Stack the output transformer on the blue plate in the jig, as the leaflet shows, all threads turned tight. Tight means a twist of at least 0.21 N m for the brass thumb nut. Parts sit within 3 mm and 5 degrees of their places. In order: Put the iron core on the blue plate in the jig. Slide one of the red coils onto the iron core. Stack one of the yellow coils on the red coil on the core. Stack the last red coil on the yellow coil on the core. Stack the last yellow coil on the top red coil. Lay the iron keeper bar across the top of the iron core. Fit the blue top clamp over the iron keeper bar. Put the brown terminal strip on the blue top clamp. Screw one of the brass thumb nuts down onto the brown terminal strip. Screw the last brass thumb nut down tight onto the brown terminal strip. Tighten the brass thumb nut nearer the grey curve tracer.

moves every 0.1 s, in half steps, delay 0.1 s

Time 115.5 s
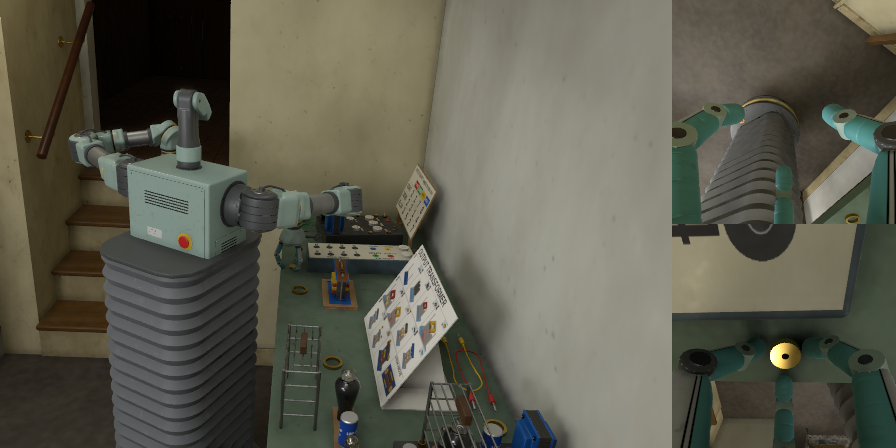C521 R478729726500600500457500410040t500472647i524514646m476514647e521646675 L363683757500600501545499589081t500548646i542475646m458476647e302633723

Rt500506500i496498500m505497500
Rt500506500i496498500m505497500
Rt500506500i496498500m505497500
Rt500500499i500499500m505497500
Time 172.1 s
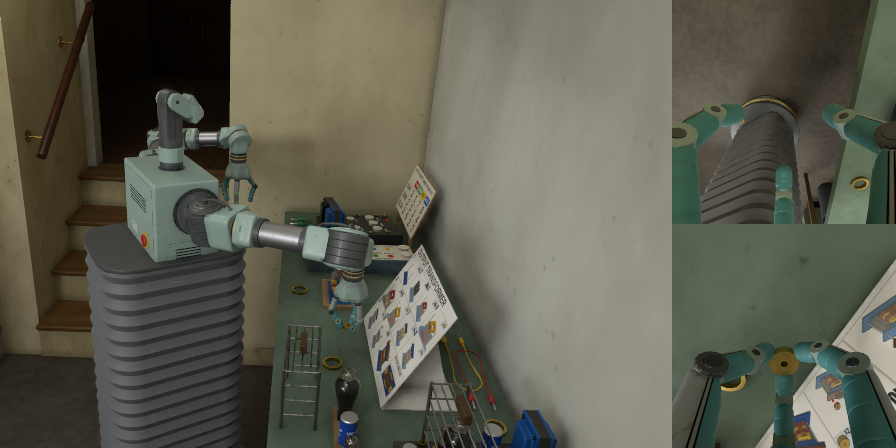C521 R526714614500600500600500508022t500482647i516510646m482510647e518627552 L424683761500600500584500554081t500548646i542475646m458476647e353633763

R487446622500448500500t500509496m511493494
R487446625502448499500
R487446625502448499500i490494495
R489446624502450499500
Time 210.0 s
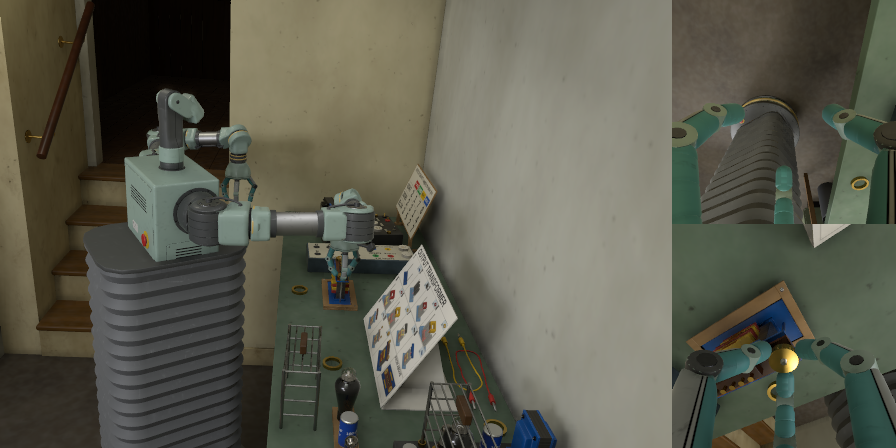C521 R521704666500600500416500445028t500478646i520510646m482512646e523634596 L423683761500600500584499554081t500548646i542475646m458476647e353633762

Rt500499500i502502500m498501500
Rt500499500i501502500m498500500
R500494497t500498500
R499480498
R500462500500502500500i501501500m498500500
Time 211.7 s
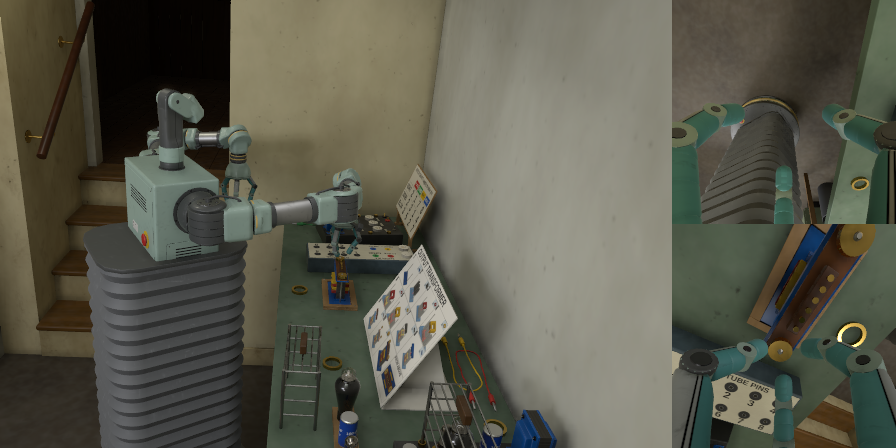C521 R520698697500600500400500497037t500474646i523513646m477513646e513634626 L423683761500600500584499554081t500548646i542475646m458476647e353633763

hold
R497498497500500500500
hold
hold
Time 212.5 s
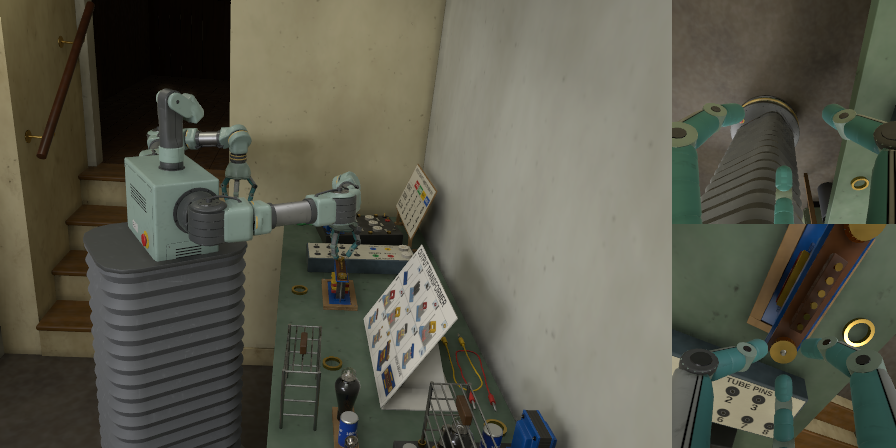C521 R520702697500600500400500498037t500474646i523513646m477513646e513636627 L423683761500600500584499554081t500548646i542475646m458476647e353633763

R500520497
hold
hold
Rt500503500i497498500m503499500
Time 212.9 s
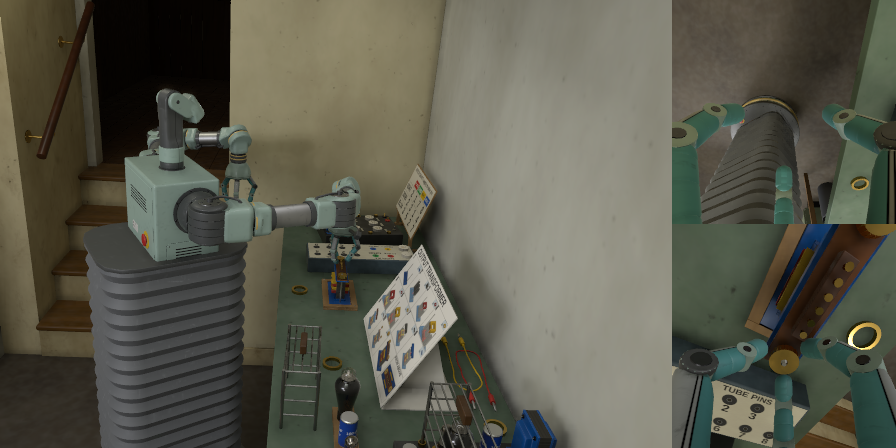C521 R520704697500600500400500498037t500474646i523513646m477513646e512637627 L423683761500600500584499554081t500548646i542475646m458476647e353633763

Rt500504500i496498500m504498500
Ri496498500
Rt500504500i496498500m504498500
Rt500504500i496498500m504498500
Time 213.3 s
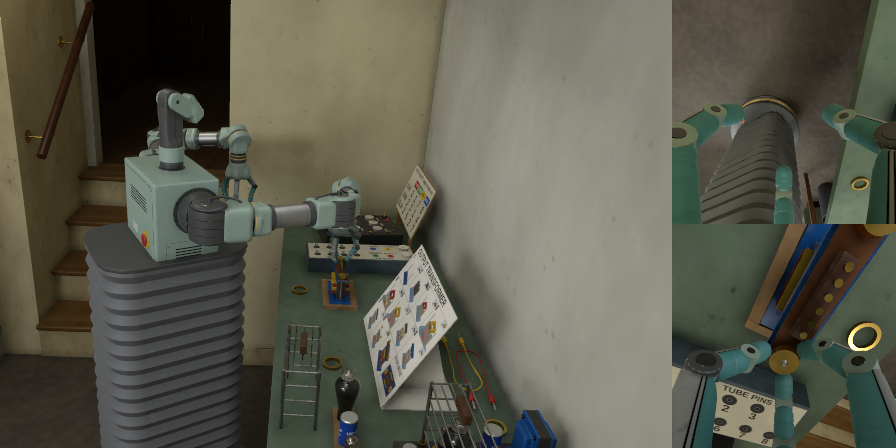C521 R520704697500600500400500498028t500478646i519511647m481511646e512638627 L423683761500600500584499554081t500548646i542475646m458476647e353633763

R497496497i496498500
Rt500499500i501500500m504498500
Rt500508496i489493494m510494495
Rt500518491i478487486m521488487
Rt500521489i474485483m524486484
R499496496500506500500
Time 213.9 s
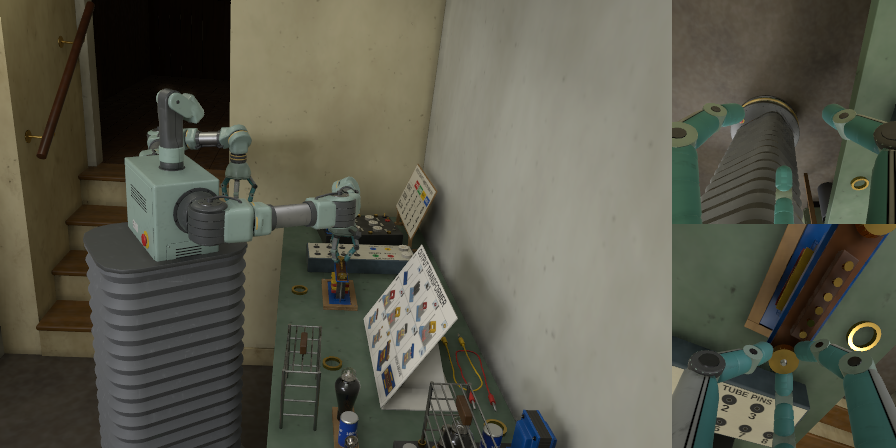C521 R520705697500600500400500498022t500480646i517509646m485509646e512638627 L423683761500600500584500554081t500548646i542475646m458476647e353633763

R499496496500534500500t500522488i472485481m525485482
R499496496500566500500t500523488i471485481m525484482
R499496496500590500500e495524504
R497496497500598500500
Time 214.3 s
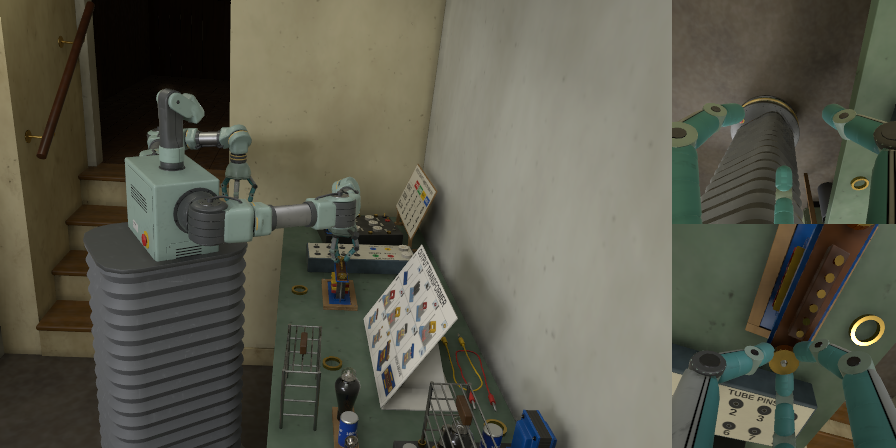C521 R520705697500600500402500519021t500481645i517509646m485509645e512639627 L423683761500600500584499554081t500548646i542475646m458476647e353633763

R497496497500584500500
R497496497500566500500
R497496497500550500500
R497496497500544500500
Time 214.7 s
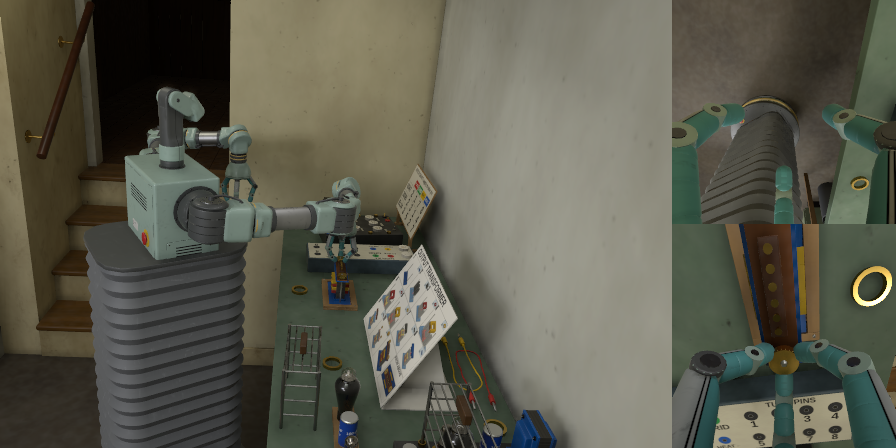C521 R520705697500600500421500561021t500481645i516509646m484509645e512642627 L423683761500600500584500554081t500548646i542475646m458476647e353632762

R497496497500544500500
R497496497502540499500
R497496497502530499500
hold
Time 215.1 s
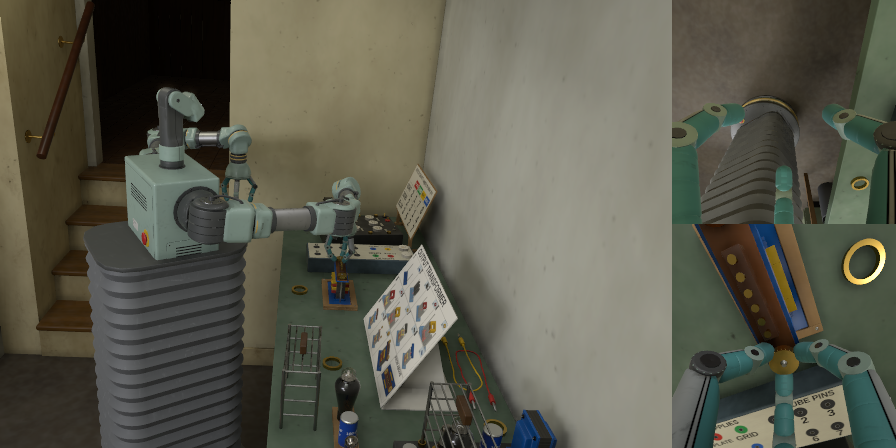C521 R520705697500600500436500577021t500481646i516509646m485509645e512642627 L423683761500600500584500554081t500548646i542475646m458476647e353633762

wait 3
Rt500512495i485492492m514491492
Rt500501500i499500500m501500500
Rt500499500i501501500m499501500
Rt500498500i502501500m498501500
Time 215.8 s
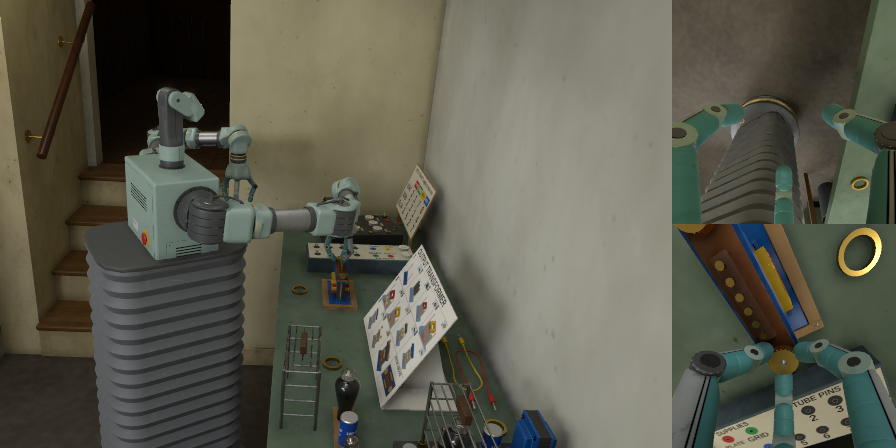C521 R520704697500600500441500581024t500480646i517510646m483509646e512643627 L423683761500600500584499554081t500548646i542475646m458476647e353632762

Rt500497499i502501499m498502499
Rt500498499
Rm499501500
Ri502501500m498501500
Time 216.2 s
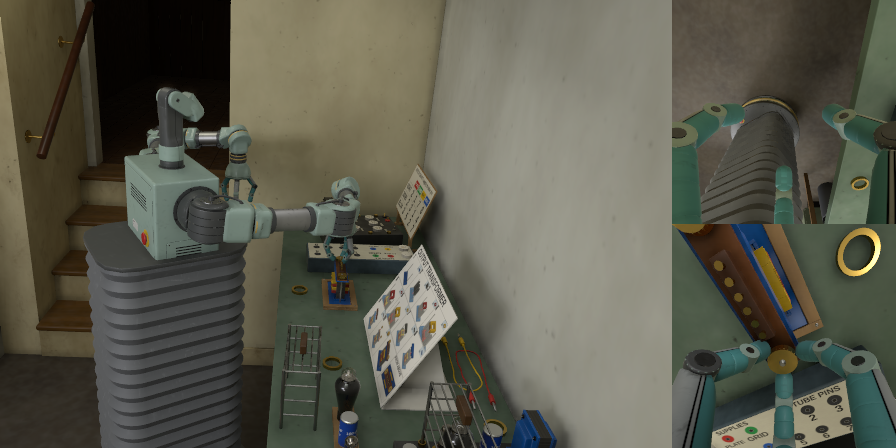C521 R520704697500600500441500581029t500476646i519511645m481511645e512643627 L423683761500600500584499554081t500548646i542475646m458476647e353633762

R499496496500480500500t500499501i502501501m498501501
R499496496500448500500i502501501m498501501
R499496496500414500500t500499501m498501501
R499498496500396500500
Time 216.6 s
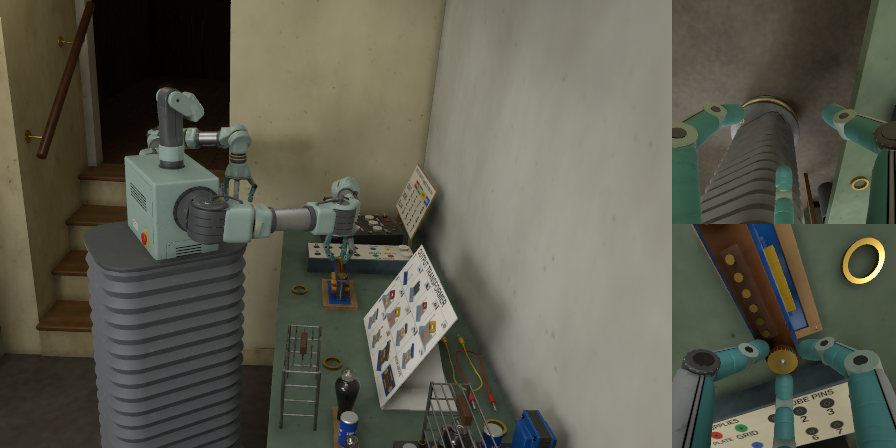C521 R520704697500600500425500566033t500475646i521512646m479512646e512641627 L423683761500600500584499554081t500548646i542475646m458476647e353632763

R500498497500390500500t500499500i501501500
R500496497500390500500
R500496497500408500500
R499496496500442500500
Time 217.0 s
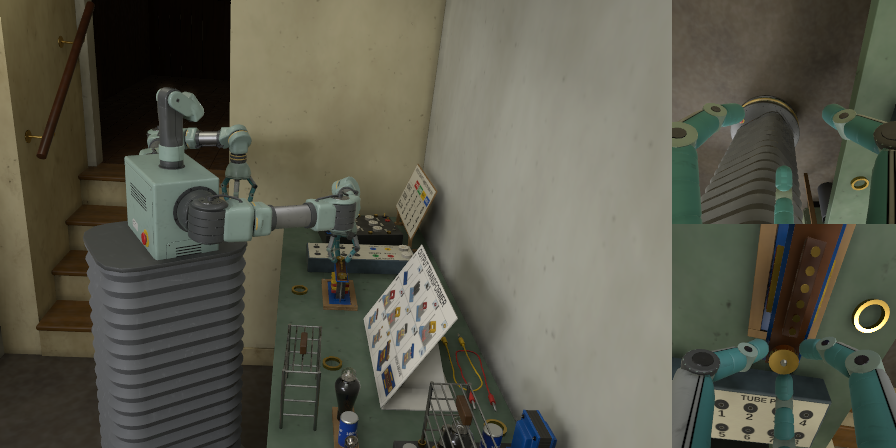C521 R520704697500600500401500510035t500475646i522513646m478513646e512638627 L423683761500600500584499554081t500548646i542475646m458476647e353632763

R499498496500474500500
hold
Rt500505500i496498500m504497500
hold
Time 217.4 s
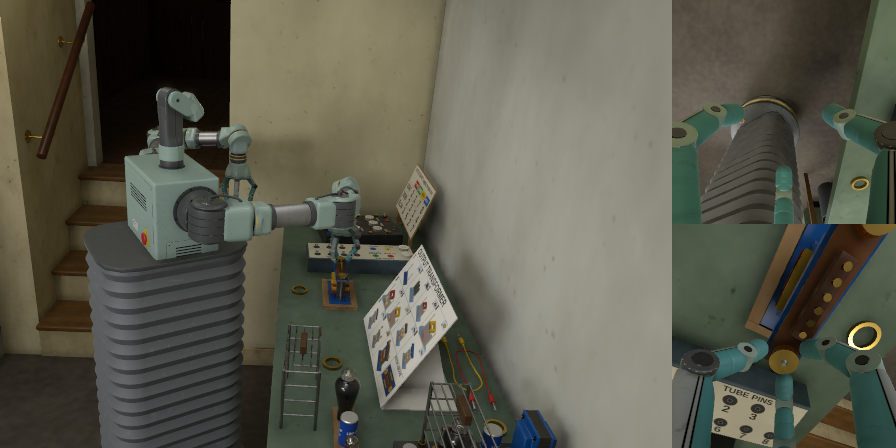C521 R520704697500600500400500499035t500475646i522513646m478513646e512638627 L423683761500600500584499554081t500548646i542475646m458476647e353632763

Rt500505500m504497500
Rt500505500i496498500m504498500
Rt500499500i496498500m504498500
Rt500501499i499499499m502499499
Rt500510495i489493494m512493493
Rt500520490i478487486m523487485
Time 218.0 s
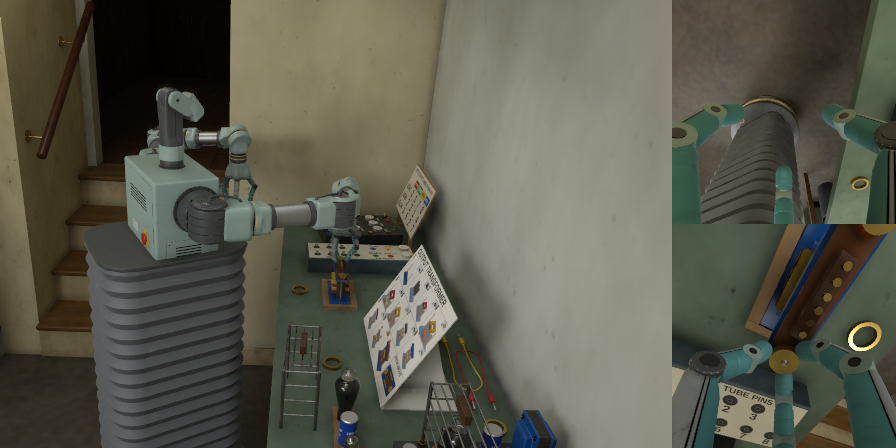C521 R520704697500600500400500499026t500478647i518511647m483510647e512638627 L423683761500600500584499554081t500548646i542475646m458476647e353632762

Rt500525486i472484480m529484479
Rt500524487m528484480
R499494496500516500500i473483481m527485481
R498494494500546500500
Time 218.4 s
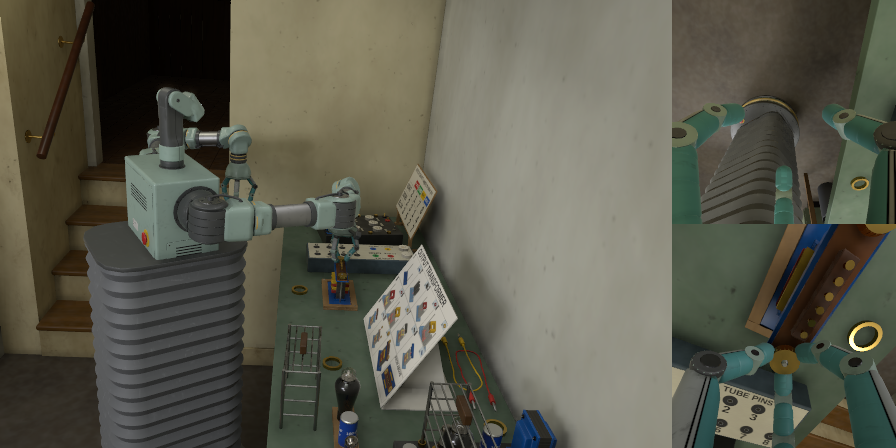C521 R520705697500600500400500500021t500481645i517511645m485508645e512638627 L423683761500600500584500554081t500548646i542475646m458476647e353632762

R498494494500576500500i473482481
R498496494500594500500
R497496497500590500500i472486481m526483481
R497494497500574500500i471489481m524480481
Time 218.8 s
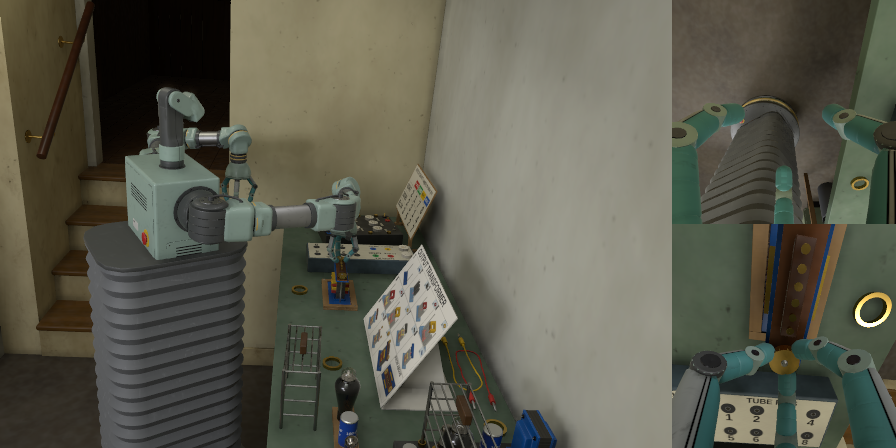C521 R520705697500600500410500544021t500482645i519506645m487512645e512640627 L423683761500600500584500554081t500548646i542475646m458476647e353632762

R496494495500558500500
R496494495502546499500i469490481m522478482
R496494495502544499500
R496494495500542500500
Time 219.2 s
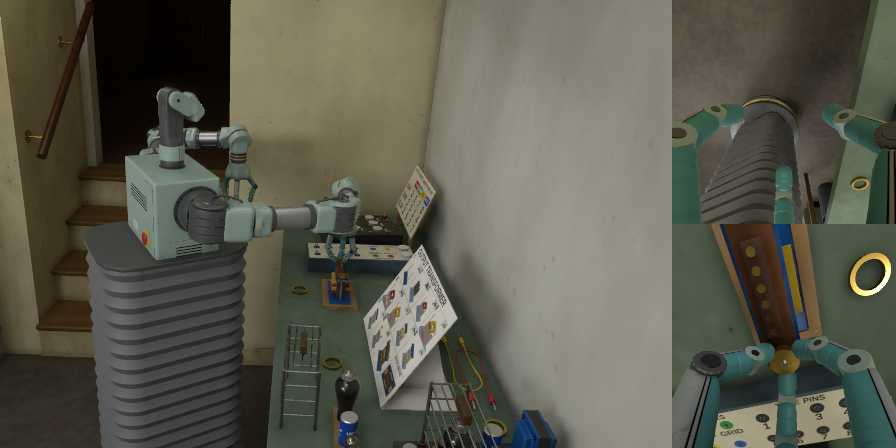C521 R520705697500600500426500567021t500482645i518507645m487511645e512641627 L424683761500600500584500554081t500548646i542475646m458476647e353632762

R497494497500536500500
Ri469491481m523477481
hold
hold
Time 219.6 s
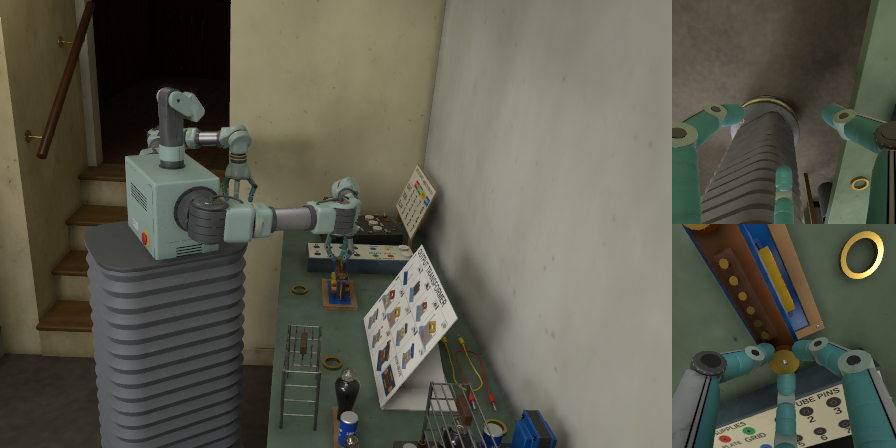C521 R520705697500600499440501580021t500482645i517508645m486510646e512642627 L423683761500600500584499554081t500548646i542475646m458476647e353632762

hold
R497496497t500512495i484494492m513489492
Rt500501500i500499500m501500500
Rt500499500i502500500m499501500
Rt500498500i502501500m498501500
Rt500497499i502502499m497501499
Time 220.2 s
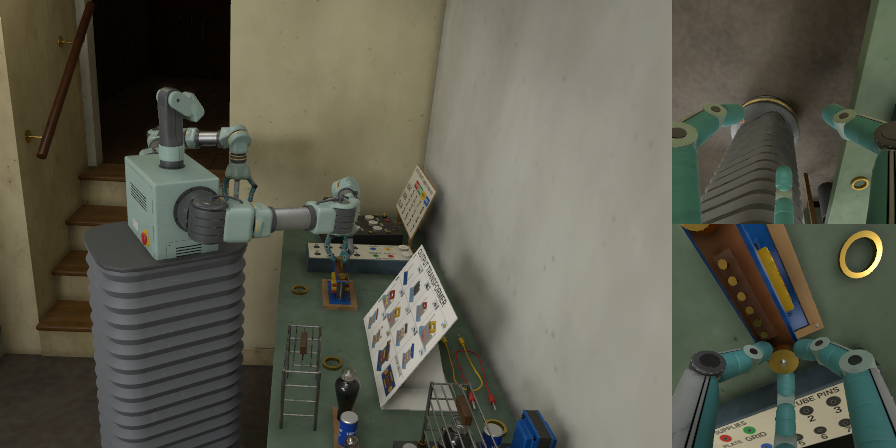C521 R520704697500600500440501580026t500479646i519508646m484512646e512642627 L423683761500600500584499554081t500548646i542475646m458476647e353632762

Rt500498499i502502500
Ri501501500
Ri501501500m497501500
R499498496501482502500t500499501i501502501m497500501
R499496496501448502500t500498501
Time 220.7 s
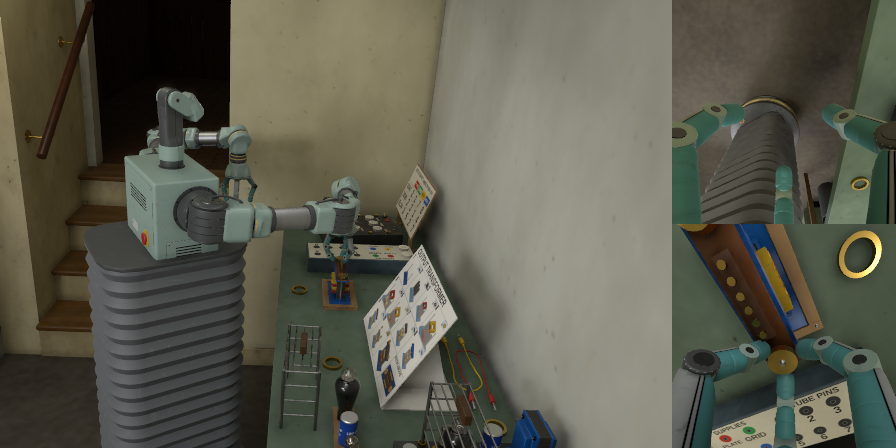C521 R520704697500600500440501580031t500477645i521510645m481513646e512642627 L423683761500600500584499554081t500548646i542475646m458476647e353633762

R499496496500416500500i501502501m498500501
R499496496500398500500
R500498497500392500500
R500498497500392500500
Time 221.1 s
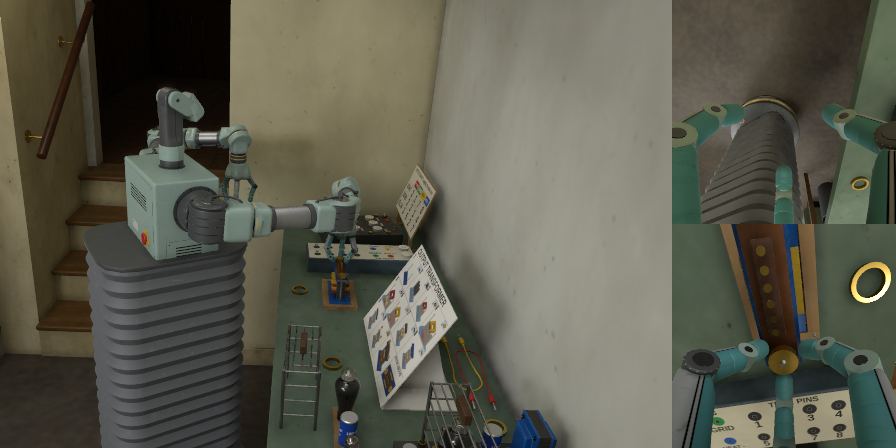C521 R520704697500600500415500552034t500475646i522512646m479513647e512640627 L423683761500600500584499554081t500548646i542475646m458476647e353632763

R500498497500410500500
R499496496500442500500
hold
hold
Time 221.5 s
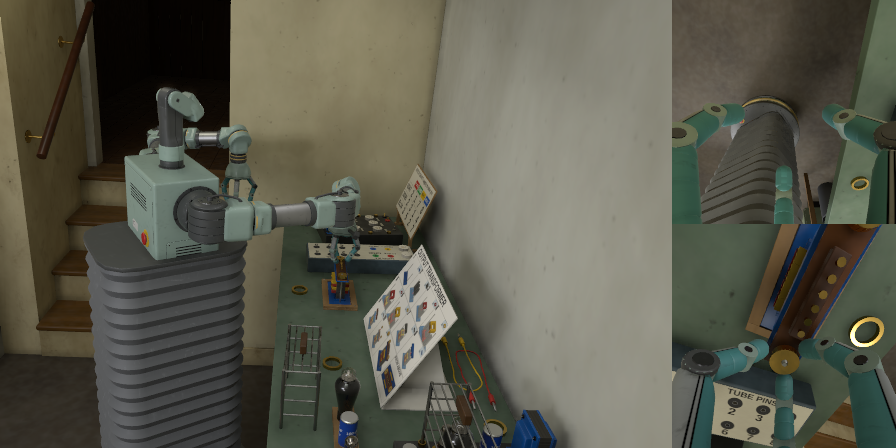C521 R520704697500600500400500500034t500475646i522512646m478513647e512637627 L423683761500600500584499554081t500548646i542475646m458476647e353632763

Rt500505500i496498500m504497500
hold
Rt500505500i496498500m505497500
Rt500505500i496498500m505497500
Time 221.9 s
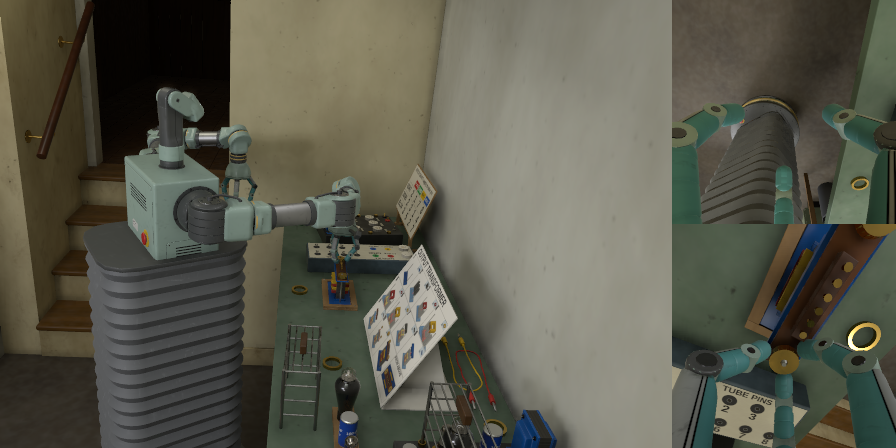C521 R520704697500600500400500499027t500479647i519510647m481511647e512637627 L423683761500600500584499554081t500548646i542475646m458476647e353632763

Rt500499500i499500500m505497500
R497498497t500508496i489494494m511494494
Rt500517491i478488487m522488486
Rt500525486i471483479m529483478
R499496496502514499500i471484480
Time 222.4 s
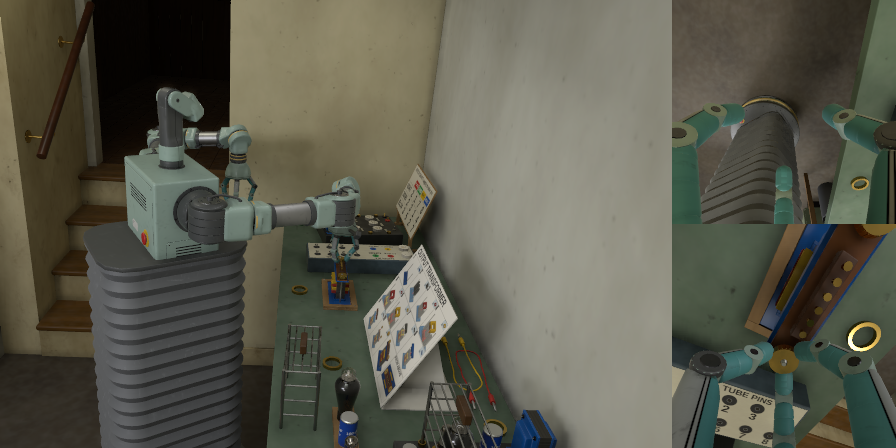C521 R520705697500600500400500499022t500481646i517509646m485509646e512637627 L423683761500600500584499554081t500548646i542475646m458476647e353633762

R499496496502538499500m527484480
R499496496500562500500t500523488e497518505
R499496496500576500500i471486481m526482481
R497496497500574500500
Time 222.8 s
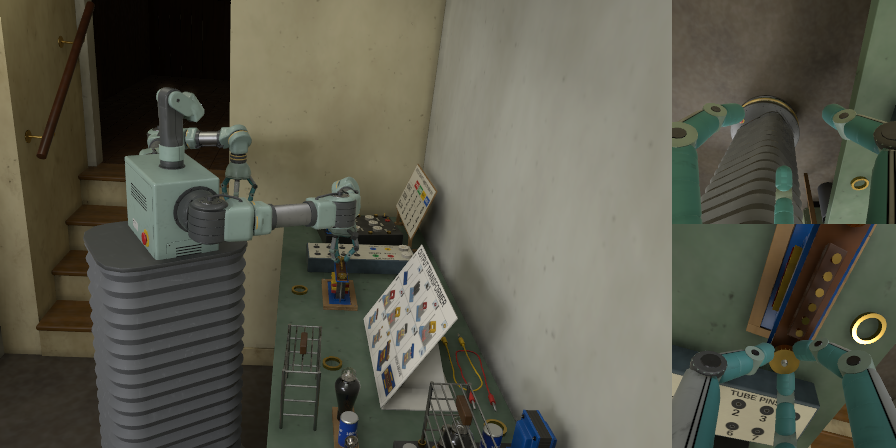C521 R520705697500600500402500520021t500482646i518507646m486511646e512639627 L423683761500600500584499554081t500548646i542475646m458476647e353633762

R496494495500564500500
R496496495500552500500i470488481m524480481
R496496495501546502500
R496496495500544500500
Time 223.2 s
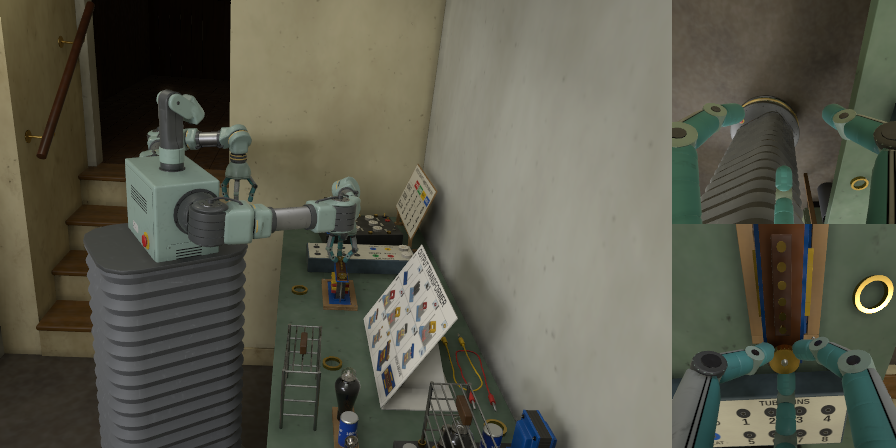C521 R520705697500600500415500553021t500481646i518507646m486510646e512641627 L424683761500600500584499554081t500548646i542475646m458476647e353634763

R496496495500544500500
R496496495500536500500
Ri469489480m524479480
hold
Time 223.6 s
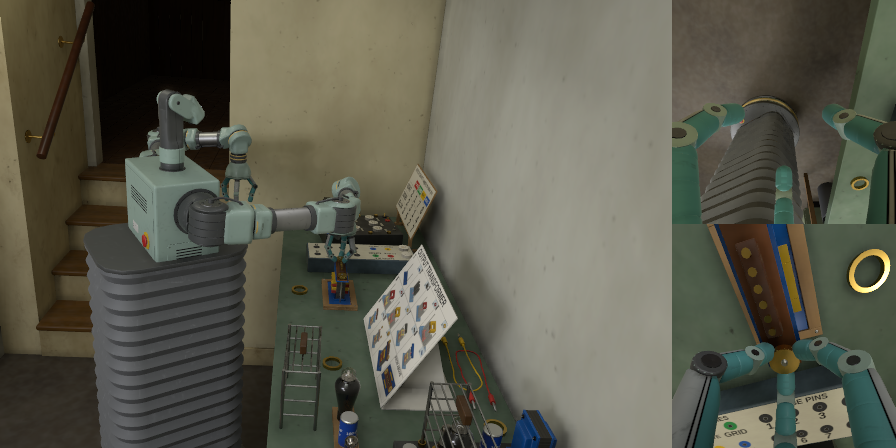C521 R520705697500600500429500571021t500481646i518507646m486510646e512641627 L423683761500600500584499554081t500548646i542475646m458476647e353634762

R496496495500504500500
hold
hold
R497496497500512500500i469490480m523478480
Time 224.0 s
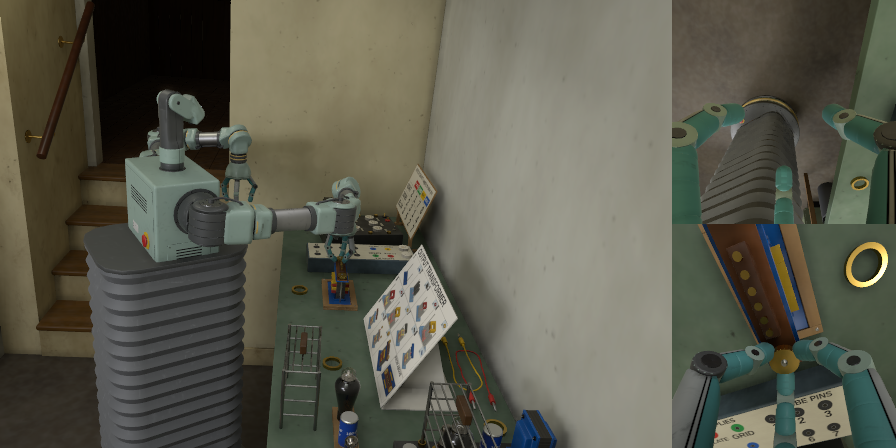C521 R520705697500600500431500573021t500481646i518508646m486510646e512641627 L423683761500600500584500554081t500548646i542475646m458476647e353634762

R497496497500522500500
R496496495501522502500
hold
hold
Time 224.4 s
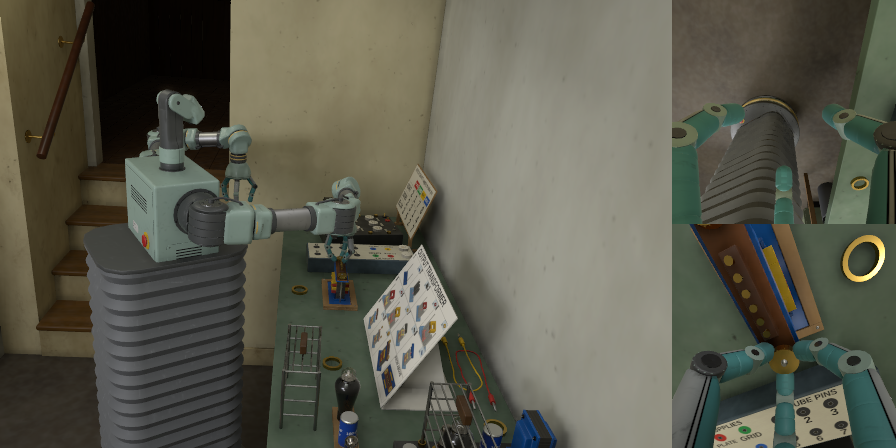C521 R520705697500600500438500579021t500481646i517508646m485510646e512642627 L423683761500600500584499554081t500548646i542475646m458476647e353634762

R497496497500502500500
hold
hold
hold
Rt500512494i483494492m513489492
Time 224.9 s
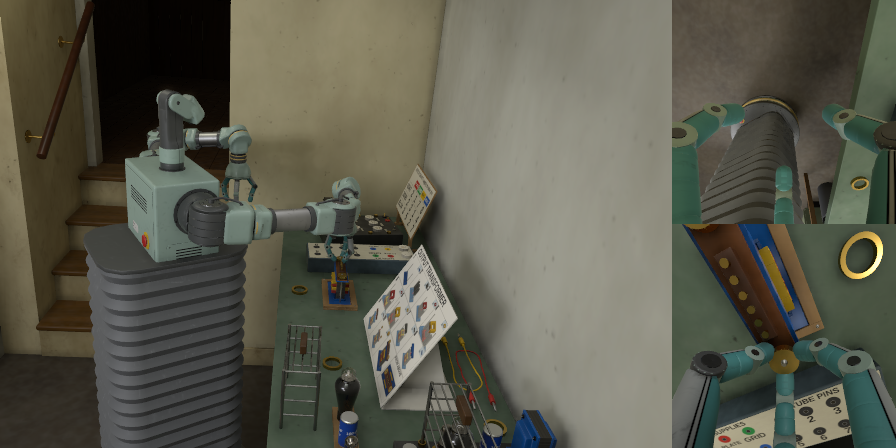C521 R520705697500600500439500579021t500481646i518508646m485510646e512642627 L423683761500600500584499554081t500548646i542475646m458476647e353634762

Rt500499500i499500500m501500500
Rt500498500i501501500m499501500
Rt500498500i502501500m498501500
Rt500497500i503502500m497501500
hold
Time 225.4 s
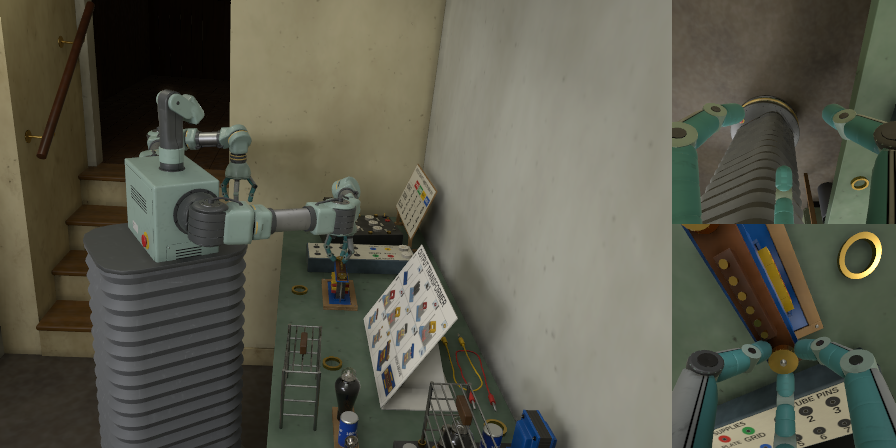C521 R520704697500600500439500579028t500478646i520509646m483512647e512642627 L423683761500600500584499554081t500548646i542475646m458476647e353634763

Ri501501500
Rt500499500i500502500m497501500
R499496496502482499500t500499500i500502500
R499496496502450499500t500499500
R499496496500418500500i501501500m498500500
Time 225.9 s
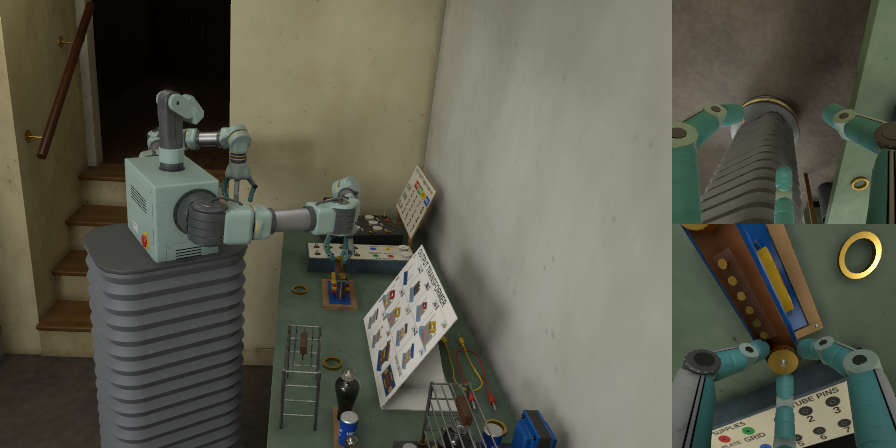C521 R520704697500600500436500577033t500476646i521511646m479513647e512642627 L423683761500600500584499554081t500548646i542475646m458476647e353634763

R499498496500398500500
R497498497500392500500
R500498497500392500500i500501500
R500496497500410500500
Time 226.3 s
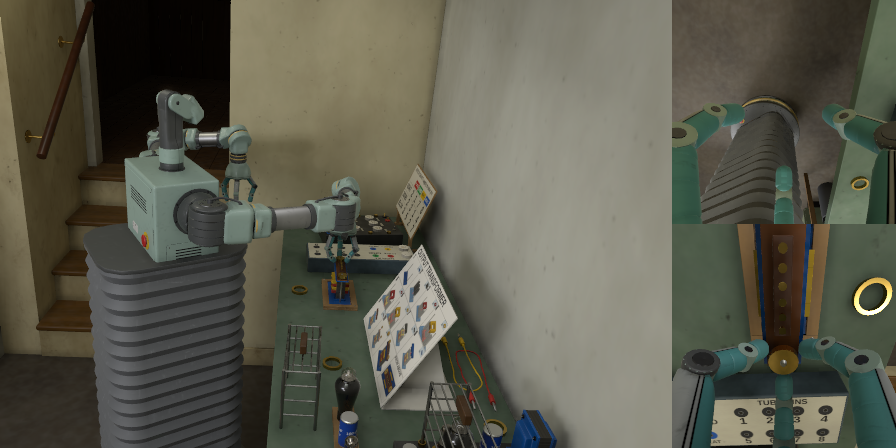C521 R520705697500600500408500538034t500475646i522512646m478513647e512639627 L423683761500600500584499554081t500548646i542475646m458476647e353634763

R499498496500442500500
hold
hold
Rt500504500i497498500m504498500
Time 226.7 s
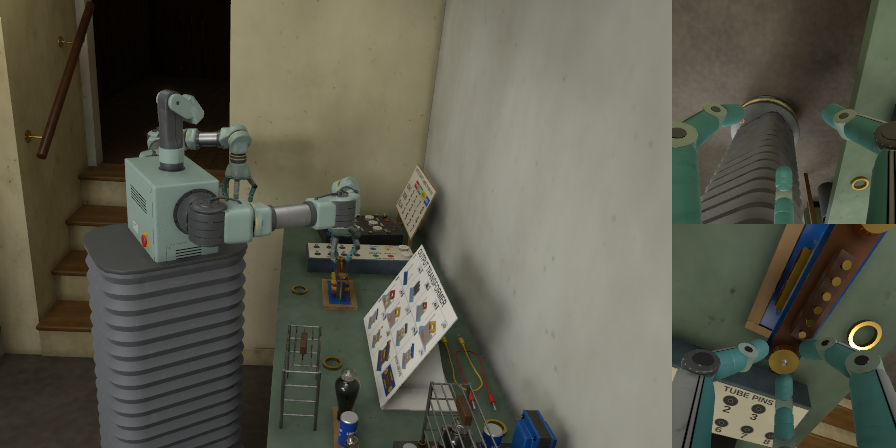C521 R520705697500600500400500499034t500475646i522513646m478513647e512638627 L423683761500600500584499554081t500548646i542475646m458476647e353634763

hold
Rt500504500i497498500m504497500
Rt500504500i496498500m504497500
Rt500505500m504497500
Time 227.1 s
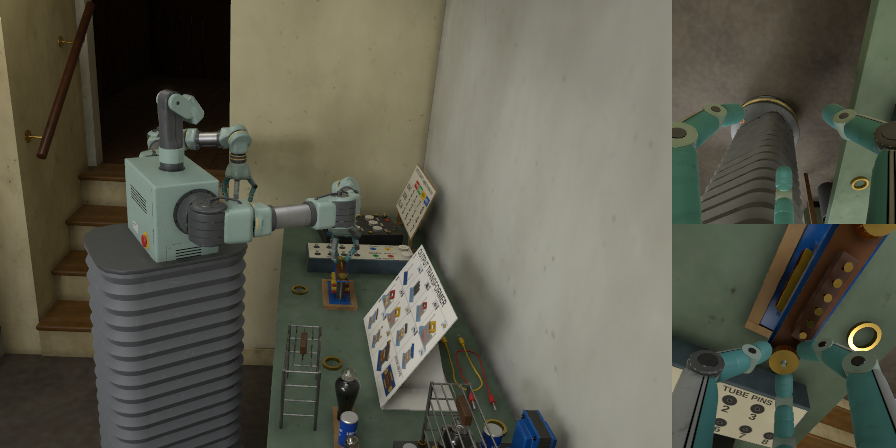C521 R520705697500600500400500499027t500479646i519511646m482510647e512638627 L423683761500600500584499554081t500548646i542475646m458476647e353634763

Rt500499500i496498500m501500500
Rt500508496i490494495m511494494
Rt500518491i479488487m522487486
Rt500525486i472483479m530483478
Ri473484481
R499496498500512500500t500523487m529484480
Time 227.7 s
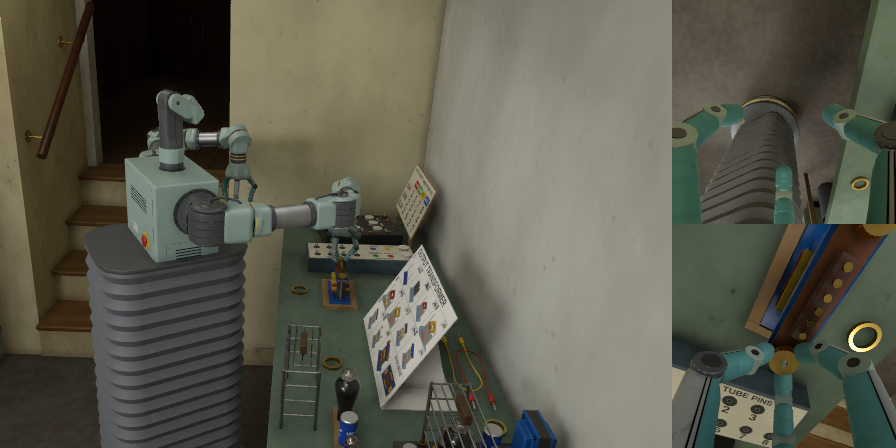C521 R520705697500600500400500499021t500482646i516510645m484509646e512638627 L423683761500600500584499554081t500548646i542475646m458476647e353634763

R497494497500534500500i474483481
R497494497500550500500
R497496497500554500500
R499496496500548500500
